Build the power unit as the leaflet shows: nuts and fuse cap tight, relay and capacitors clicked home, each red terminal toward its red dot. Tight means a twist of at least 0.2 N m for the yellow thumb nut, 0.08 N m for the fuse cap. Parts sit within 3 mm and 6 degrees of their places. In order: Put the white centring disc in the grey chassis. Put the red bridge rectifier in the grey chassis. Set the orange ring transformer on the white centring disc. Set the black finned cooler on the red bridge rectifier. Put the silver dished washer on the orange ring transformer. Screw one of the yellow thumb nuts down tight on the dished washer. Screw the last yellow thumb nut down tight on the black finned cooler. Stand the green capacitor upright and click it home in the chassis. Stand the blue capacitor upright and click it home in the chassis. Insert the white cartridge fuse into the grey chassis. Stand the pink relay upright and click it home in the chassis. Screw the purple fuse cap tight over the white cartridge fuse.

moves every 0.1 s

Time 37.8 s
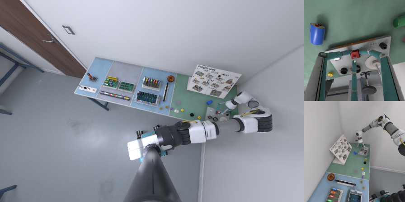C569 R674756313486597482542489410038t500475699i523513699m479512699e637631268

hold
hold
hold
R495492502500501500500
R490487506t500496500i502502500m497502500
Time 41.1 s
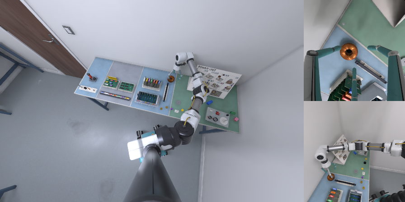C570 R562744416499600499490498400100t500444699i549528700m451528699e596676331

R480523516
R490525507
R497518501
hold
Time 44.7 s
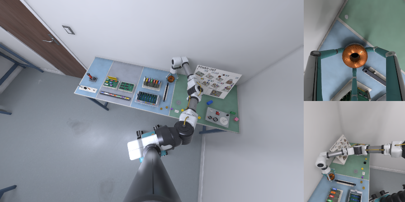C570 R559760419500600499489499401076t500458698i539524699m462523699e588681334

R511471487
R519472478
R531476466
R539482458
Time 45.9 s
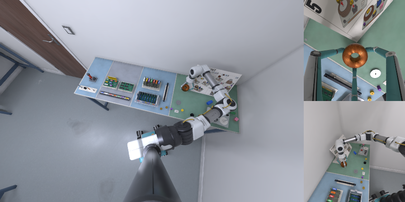C570 R596748380500600500489500401076t500458698i539524699m462523699e629663297

R547489451
R547489450t500540489i448467480
R547488450
R546488450
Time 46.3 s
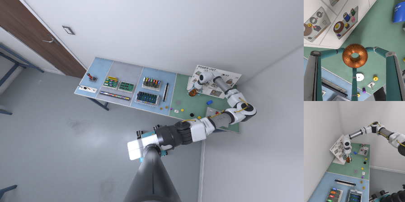C569 R612746364500600500489500401076t500458698i539524699m462523699e636643282

R547488451
R547489450e500458464
R547489450e498465465
R546489450
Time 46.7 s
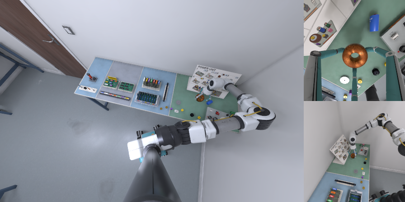C569 R628744348500600500489500401076t500458698i539524699m462523699e636626269

R547489450
R547488450
R547489450
R546489450
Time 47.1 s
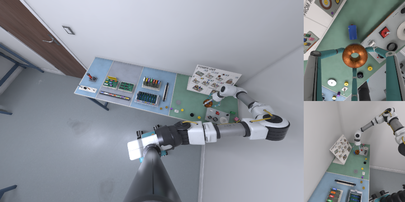C569 R645741331499600500489500401076t500458698i539524699m462523699e634616257

R546489451
R546489450
R546489450
R546489450
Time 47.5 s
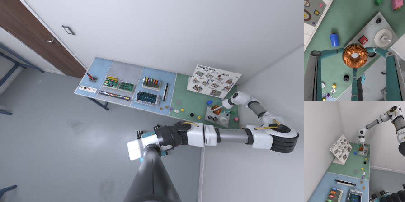C569 R661739315499600500489500401076t500458698i540524699m462523699e632613246

R546489451
R545489452e502514476
R540490457e503515480
R533492464e503514486
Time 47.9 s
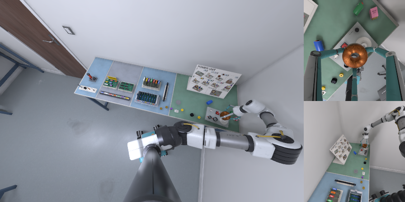C569 R677737299499600500489500401076t500458698i540524699m462523699e631615236

R522498474
R513503485
R505504493
hold
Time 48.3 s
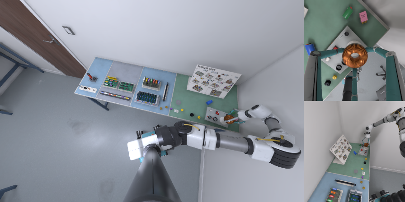C569 R684739292499600500489500401076t500458698i540524699m462523699e631617234

hold
hold
hold
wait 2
R497495501
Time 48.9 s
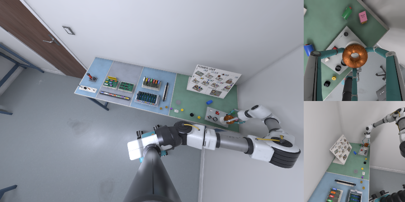C569 R684739291500600500489500401076t500458698i540524699m462523699e631617234

hold
hold
R498495500
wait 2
R498499502499500500500
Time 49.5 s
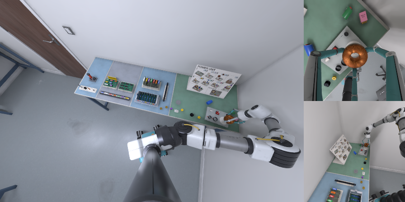C569 R684739292500600500489500401076t500458698i539524699m462523699e631617234

R497504503
R497511503
R498515502499500499500
R498518500
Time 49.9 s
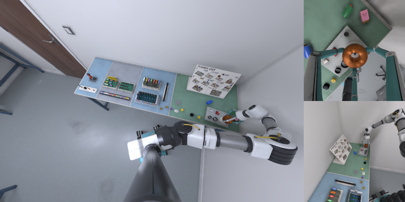C569 R684744292500600499489499401076t500458698i540524699m462523699e632619236

R497518500
R498514500
R498509500
R498505500
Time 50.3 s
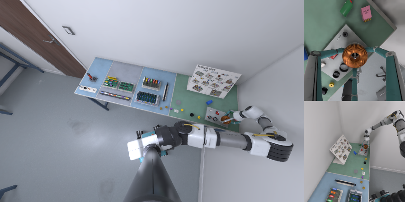C569 R683750293500600498489499401076t500458698i540524699m462523699e634622238

R498504499
R498503500
R498503500
hold
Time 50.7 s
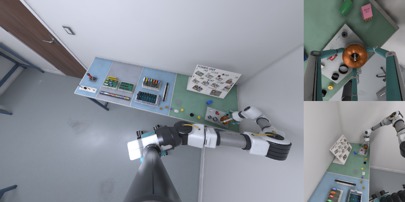C569 R683753292500600498489498401076t500458698i539524699m462523699e634624239

hold
hold
hold
R498498500t500520496i472483493m528483493
Rt500499500i500500501m500500501
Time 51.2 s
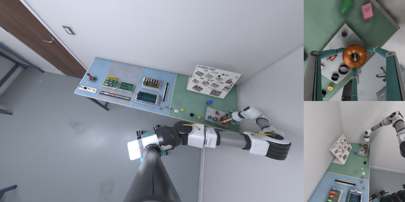C569 R684754292500600499489499401077t500457698i540524699m462523699e635624239

Ri501500500m499500500
Rt500499500i501501500m499501500
Rt500499500i501501500m499501500
Rt500498500i501501500m498501500
Rt500490501i507504500m493504500
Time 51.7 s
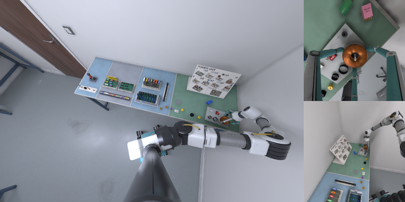C569 R684753293500600499489499401083t500454698i543526700m459525700e635624240

hold
Ri504502500m495502500
Ri500499499
Ri500499500
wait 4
R499499500
hold
hold
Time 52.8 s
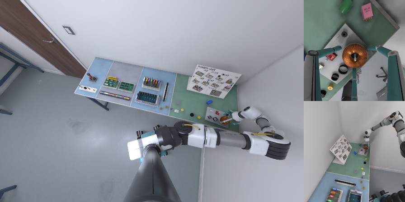C569 R684754293500600498489498401098t500445699i548528700m453528700e635625240

R497488500
R494478501
R484471502500499500500
R471473505500497500500t500503500i498499500m502499500
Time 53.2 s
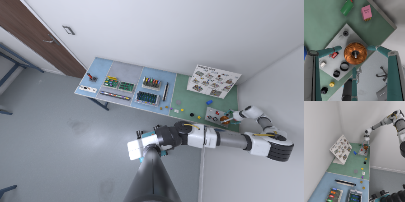C569 R683748293500600499489499401098t500445699i548528700m453528700e634621238

R458483508500496500500t500509500i493496500m507496500
R449493511500495500500t500512500i490494500m510494500e495488498
R443501512500495501500t500512500i490494500m510494500e497491501
R439504512501494501500t500512500i490494500m510494500
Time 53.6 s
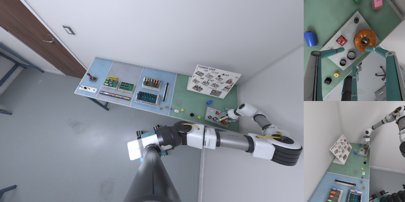C569 R670744296501600499494499400079t500456699i540523700m461523700e631614236

R437505513501494501500t500510500i489494500m510494500
R436505513500494501500t500505500i495497500m505497500
R436505514500494501500t500503500i496497500m504498500
R436505514500494500500t500506499i493496498m507496498
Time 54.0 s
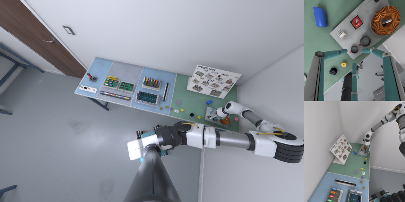C569 R649747300500600499501499400056t500466699i530517700m470517700e630609241

R436505514501494500500t500501500i498499500m501499500e501497522
R436505513501494500500m499500500e502500523
R438505513500494501500
R441505512500494501500
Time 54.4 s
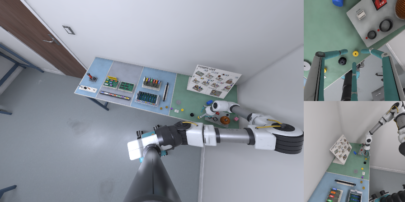C569 R625749305501600500509500400052t500468699i528516700m472516699e630606249

R448508510500495501500
R458511508500496501500
R471517505
R484519503500498500500
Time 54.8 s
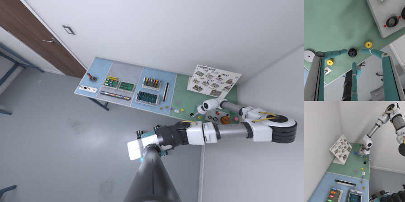C569 R610753308500600500514500401052t500468699i528516700m472516699e632609258

R492515501
hold
hold
hold
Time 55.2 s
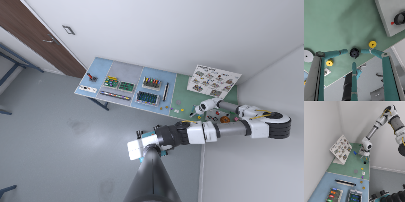C569 R608757309500600500515500401052t500468699i528516700m472516699e633612261

hold
hold
R499499499
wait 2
R499507498
R499513498
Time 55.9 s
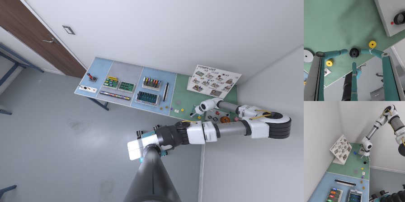C569 R608757309500600500515500401052t500468699i528516700m472516699e633612261

R498517498
R499513499
R498508499
hold
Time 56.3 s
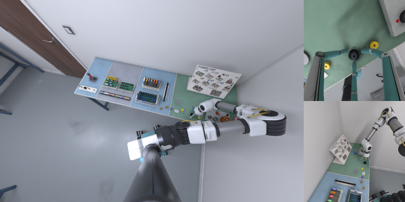C569 R608762308500600500515500401052t500468699i528516700m472516699e634616264

hold
Rt500502500i497498500m503499500
Rt500505500i495497500m504498500
Rm504498500
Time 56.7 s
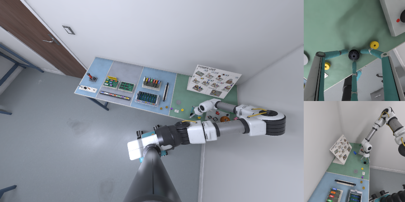C569 R608762308500600500515500401047t500470699i525514700m474515699e634616264

Rt500505500i495497500m504498500
Rt500505500i495497500m504498500
Ri495497500m504498500
Rt500505500i495497500m504497500
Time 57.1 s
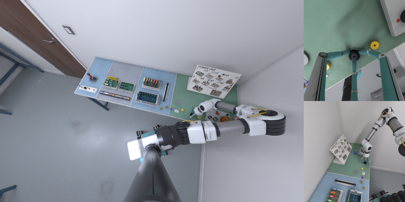C569 R608762308500600500515500401035t500476700i520512700m479512700e634616264

Rt500499500i499500499m504497500
Rt500503499i495497498m504498499
Rt500510497i487492495m511494496
Rt500514496i483490494m514492495
Rt500512497m514492495
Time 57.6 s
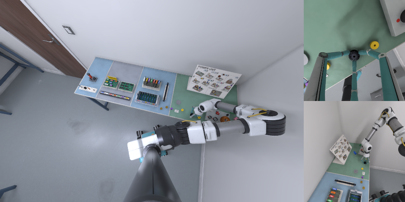C569 R608762308500600500515500401033t500477699i519511699m481511699e634616264

hold
hold
R501491500i485490495
R506484500
R516481501
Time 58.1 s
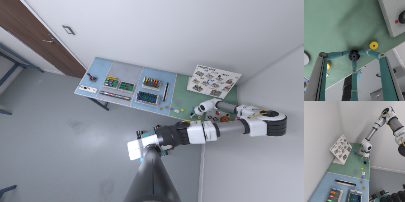C569 R609760308500600500515500401032t500477699i519511699m481511699e634614262

R527484501e498491482
R541486502e499495478
R552487502
R560486502
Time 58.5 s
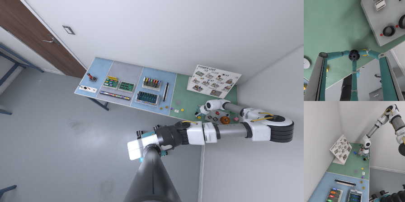C569 R621756309500600500515500401032t500477699i519511699m481511699e633611256

R562486503
R563485503
R562486503
R562486503
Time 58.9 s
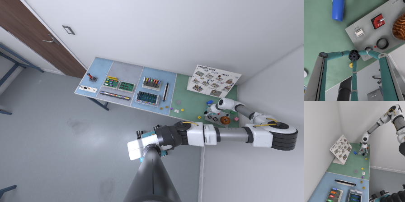C569 R643751310499600500515500401032t500477699i519511699m481511699e633612249

R562486503e507520492
R561485504
R557486503
R547488503
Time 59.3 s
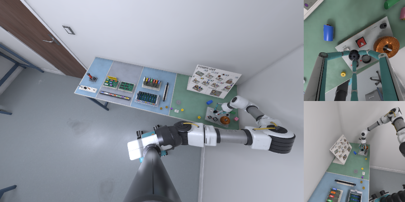C569 R664747312499600500515500401032t500477699i519511699m481511699e634618247

R535491502
R519494501
hold
hold
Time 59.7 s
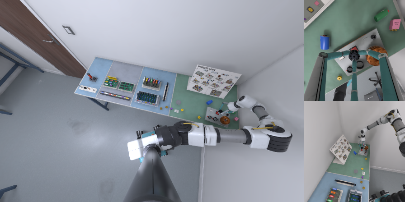C569 R674745312499600500515500401032t500477699i519511699m481511699e635620247

hold
R499499500500501500500
hold
hold
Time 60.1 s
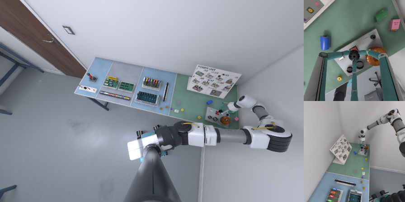C569 R674745312500600500515500401032t500477699i519511699m481511699e635620248

R498501499
R498504499499500500500
R498506499
R499507500
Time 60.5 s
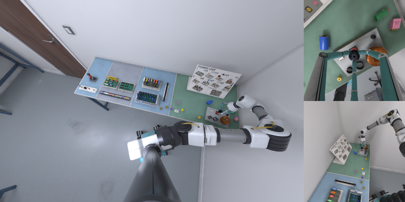C569 R674746312499600499514499401032t500477699i519511699m481511699e635621248

R499509500
R498511500
R498514499
R499515500
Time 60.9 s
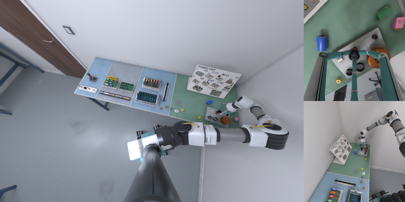C569 R674750312499600499514499401032t500477699i519511699m481511699e636623250

R499513500
R499509500
R498504500
hold
